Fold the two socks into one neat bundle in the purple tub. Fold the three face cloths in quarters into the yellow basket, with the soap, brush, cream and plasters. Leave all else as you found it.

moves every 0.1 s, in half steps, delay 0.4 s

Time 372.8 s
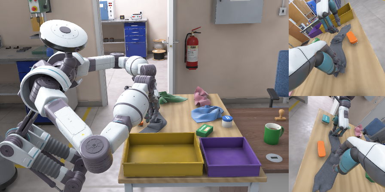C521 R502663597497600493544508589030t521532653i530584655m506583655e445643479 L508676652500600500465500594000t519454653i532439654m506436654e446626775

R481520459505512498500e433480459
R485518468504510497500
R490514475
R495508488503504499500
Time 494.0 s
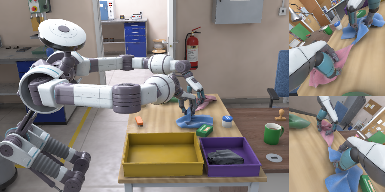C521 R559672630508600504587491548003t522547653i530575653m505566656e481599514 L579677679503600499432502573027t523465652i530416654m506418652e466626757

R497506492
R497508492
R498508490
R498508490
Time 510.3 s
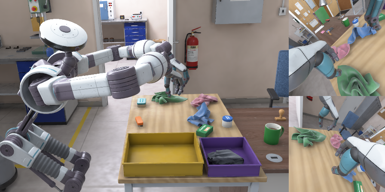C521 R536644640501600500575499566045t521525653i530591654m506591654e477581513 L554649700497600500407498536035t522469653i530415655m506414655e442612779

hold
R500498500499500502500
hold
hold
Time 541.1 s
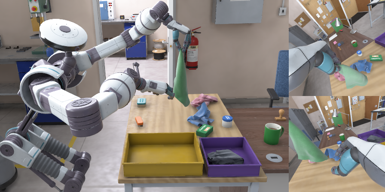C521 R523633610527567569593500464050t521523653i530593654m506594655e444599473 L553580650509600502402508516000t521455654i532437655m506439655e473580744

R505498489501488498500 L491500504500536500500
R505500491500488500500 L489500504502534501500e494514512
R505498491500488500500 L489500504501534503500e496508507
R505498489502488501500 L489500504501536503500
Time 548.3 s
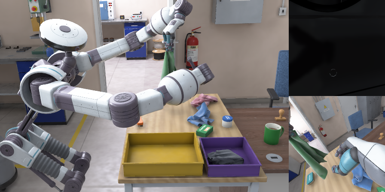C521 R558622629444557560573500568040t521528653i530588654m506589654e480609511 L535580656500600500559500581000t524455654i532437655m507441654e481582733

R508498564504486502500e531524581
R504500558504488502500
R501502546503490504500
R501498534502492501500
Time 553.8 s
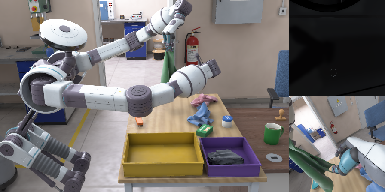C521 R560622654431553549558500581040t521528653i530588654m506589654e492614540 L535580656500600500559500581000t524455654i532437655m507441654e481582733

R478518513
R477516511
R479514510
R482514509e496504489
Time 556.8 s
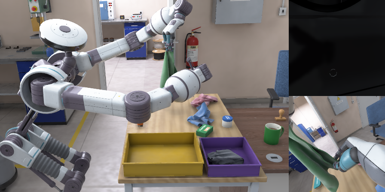C521 R550628659431553549558500581002t521544653i530568655m506565655e490618535 L535580656500600500559500581000t524455654i532437655m506441654e481582733

Rt501510497i500493497m500496498
Rt502522493i499485494m501492496
Rt503532488i499479491m501489494
Rt504532487i499478491
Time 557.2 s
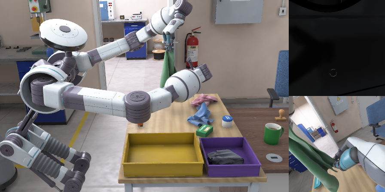C521 R550628659431553549558500581000t521543654i530566656m506562656e490618535 L535580656500600500559500581000t524455654i532437655m507441654e481582733

Rt504532487
Rm501489494
hold
hold
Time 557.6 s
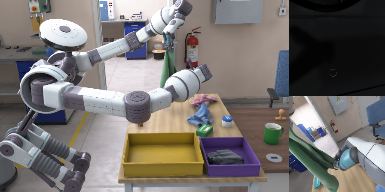C521 R550628659431553549558500581000t519545654i525566655m506562655e490618535 L535580656500600500559500581000t524455654i532437655m507441654e481582733

hold
hold
hold
hold
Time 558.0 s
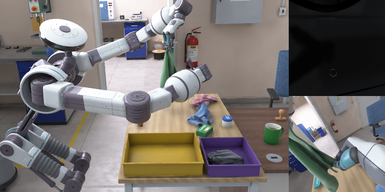C521 R550628659431553549558500581000t519544654i525565655m505562655e490618535 L535580656500600500559500581000t524455654i532437655m506441654e481583733

hold
hold
hold
hold
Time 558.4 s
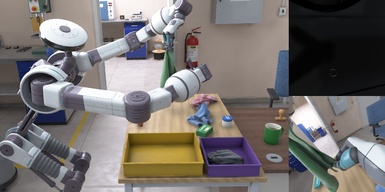C521 R550628659431553549558500581000t519544654i525565655m505562655e490618535 L535580656500600500559500581000t524455654i532437655m506441654e481583733

hold
hold
hold
hold
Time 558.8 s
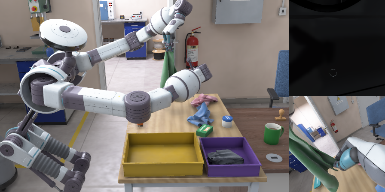C521 R550628659431553549558500581000t519544654i525565655m505562655e490618535 L535580656500600500559500581000t524455654i532437655m506441654e481583733

hold
hold
hold
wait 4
Rt505525491i504484494m501495496
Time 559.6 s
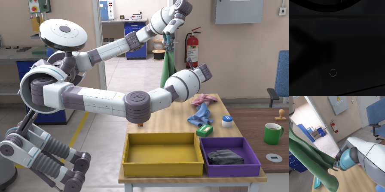C521 R550628659431553549558500581000t519544654i525565655m505562655e490618535 L535580656500600500559500581000t524455654i532437655m506441654e481583733

Rt503507496i504501498m501510499
Rt502491499i503514500m501524502
Rt500486499i501519499m501519500
Rt500483501i501519500m500516500
Rt500492501i500509500m500505499
Ri500502500m500502500
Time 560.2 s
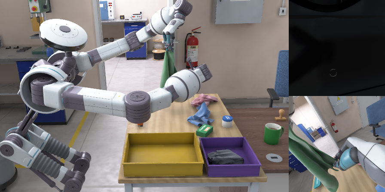C521 R550628659431553549558500581001t521546653i529567655m505566654e490618535 L535580656500600500559500581000t524455654i532437655m507441654e481583733

Rt500501500
hold
Ri500499500
hold
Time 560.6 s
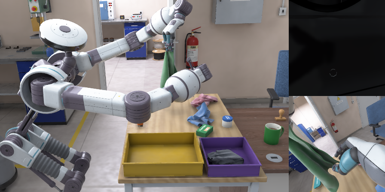C521 R550628659431553549558500581035t521530653i530586655m506585655e490618535 L535580656500600500559500581000t524455654i532437655m507441654e481582733

hold
hold
hold
hold
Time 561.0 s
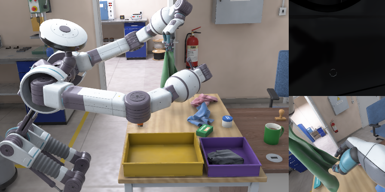C521 R550628659431553549558500581032t521532653i530584655m506585655e490618535 L535580656500600500559500581000t524455654i532437655m506441654e481582733

hold
R510496494
R522490487
R532488481
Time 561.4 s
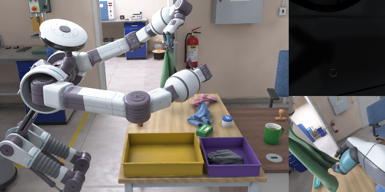C521 R550628659431553549558500581032t521532653i530584655m506585655e490618535 L535580656500600500559500581000t524455654i532437655m507441654e481582733

R536488478
R531492478
R526496480502500501500
R514510485505500507500
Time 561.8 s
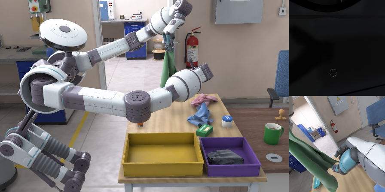C521 R553627657431553549558500581032t521532653i530584655m506585655e491617536 L535580656500600500559500581000t524455654i532437655m507441654e481582733

R503522490509500513500
R492536494511500514500e495554497
R487540495511500514500e492560494
R486542497509500513500
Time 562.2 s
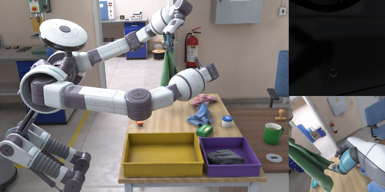C521 R559626653430552550558500581032t521532653i530584655m506585655e492618539 L535580656500600500559500581000t524455654i532437655m507441654e481582733

R487532498506500510500
R491518500504500505500
hold
hold
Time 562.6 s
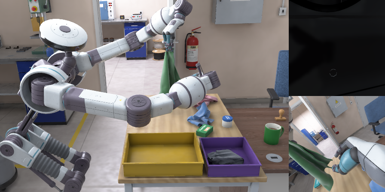C521 R557633652426541553558500581032t521532653i530584655m506585655e490629538 L535581656500600500559500581000t524455654i532437655m506441654e481583733

hold
hold
hold
hold
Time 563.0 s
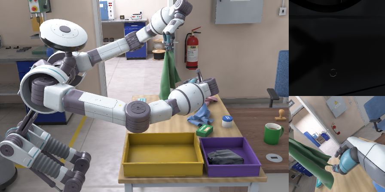C521 R556636652425537554558500581032t521532653i530584655m506585655e489631537 L535580656500600500559500581000t524455654i532437655m506441654e481583733

hold
hold
hold
hold
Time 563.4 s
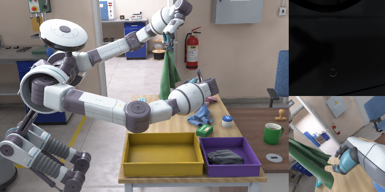C521 R556636652424537554558500581032t521532653i530584655m506585655e489631537 L535580656500600500559500581000t524455654i532437655m507441654e481583733

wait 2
R495504502
R490506502
R485510503
R482512504
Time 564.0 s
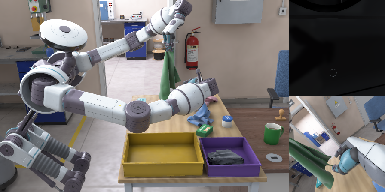C521 R556636652425537554558500581032t521532653i530584655m506585655e489631537 L535580656500600500559500581000t524455654i532437655m507441654e481583733

R478514507
R476514508
R474510511
R473508513e494502486
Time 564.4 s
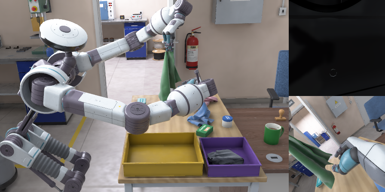C521 R553638653424537554558500581032t521532653i530584655m506585655e488633535 L535580656500600500559500581000t524455654i532437655m506441654e481583733

R475506514
R475504514
R477504515
R481502515
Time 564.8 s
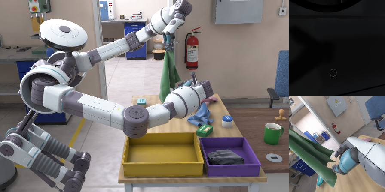C521 R548640655424537554558500581032t521532653i530584655m506585655e487635532 L535580656500600500559500581000t524455654i532437655m507441654e481583733

R485500512
R488500510
hold
R498500504
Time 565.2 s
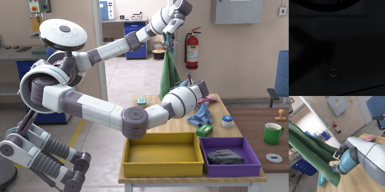C521 R543641658424537554558500581032t521532653i530584655m506585655e486636531 L535580656500600500559500581000t524455654i532437655m507441654e481582733

hold
hold
hold
hold
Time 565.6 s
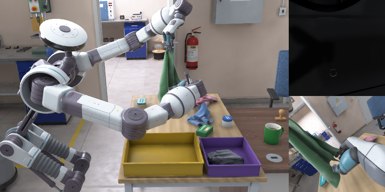C521 R542641659424537554558500581032t521532653i530584655m506585655e486636531 L535580656500600500559500581000t524455654i532437655m507441654e481582733

hold
hold
hold
Ri500499500m500499500
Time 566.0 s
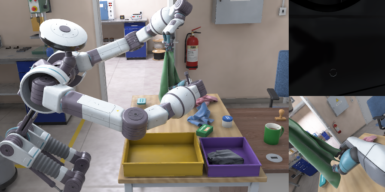C521 R542641659424537554558500581032t521532653i530584655m506585655e486636531 L535580656500600500559500581000t524455654i532437655m507441654e481582733

Rt500504500i500496500m500495500
Rt500505500i500495500m500495500
Ri500495500m500495500
Rt500504500i500495500m500495500
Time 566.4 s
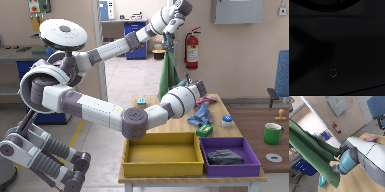C521 R542641659424537554558500581032t521532653i530584655m506585655e486636531 L535580656500600500559500581000t524455654i532437655m507441654e481582733

Rt500504500i500495500m500495500
Rt500504500i500494500m500494500
Rt500504500i500494500m500494500
Rt500504500i500494500m500494500
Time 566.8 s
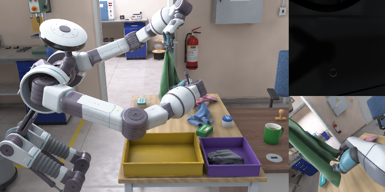C521 R542641659424537554558500581021t521537653i530578655m506578655e486636531 L535580656500600500559500581000t524455654i532437655m507441654e481582733

Rt500504500i500494500m500494500
Rt500504500i500494500m500494500
Rt500505500i500494500m500494500
Rt500505500i500493499m500494499
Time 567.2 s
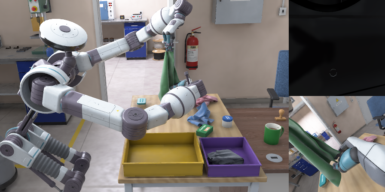C521 R542641659424537554558500581008t522542653i530570655m506570655e486636531 L535580656500600500559500581000t524455654i532437655m507441654e481582733

Rt500505500m500495500
Rt500507500
Rt500510497i499492497m500498499
Rt502522492i499483494m500493496
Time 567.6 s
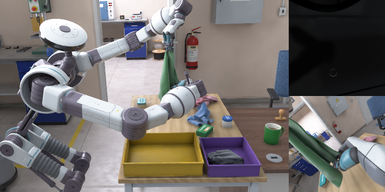C521 R542641659424537554558500581000t522545654i530565656m506563655e486636531 L535580656500600500559500581000t524455654i532437655m507441654e481582733

Rt503532487i498477490m501489494
Rt503532487i498477490
R502500501
hold
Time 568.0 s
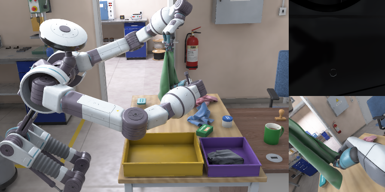C521 R542641659424537554558500581000t522546654i530564655m506560654e486636531 L535580656500600500559500581000t524455654i532437655m507441654e481582733

R501500503
hold
R501500503
hold
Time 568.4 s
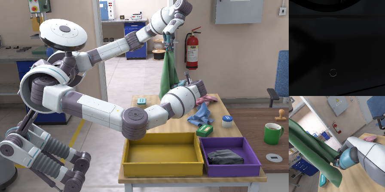C521 R542641659424537554558500581000t523547654i533563655m507558653e486636531 L535580656500600500559500581000t524455654i532437655m507441654e481582733

hold
R502500501
hold
R501500503
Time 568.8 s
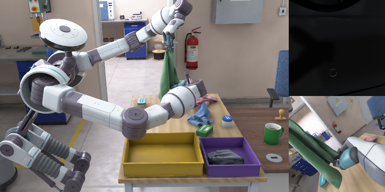C521 R542641660424537554558500581000t523547654i533563655m507558653e486636531 L535580656500600500559500581000t524455654i532437655m507441654e481582733

hold
hold
hold
hold
